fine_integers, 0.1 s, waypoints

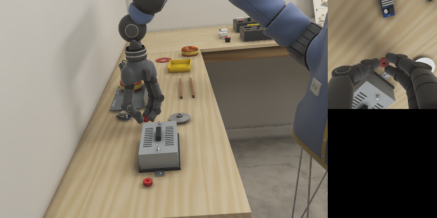R 695 -76 50, -1 0 -100, -87 -49 1, 9, tips 0 -16 176, 15 15 178, -15 16 178. Camera 755 906 494, -11 -91 -40, -98 16 -9
69466,-7642,5036,27058,-15870,-93,906,0,-1617,17608,1517,1501,17754,-1517,1576,17791

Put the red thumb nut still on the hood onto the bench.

69448,-7525,2553,25655,-18071,-138,0,0,-749,17243,1517,817,17485,-1517,899,17518
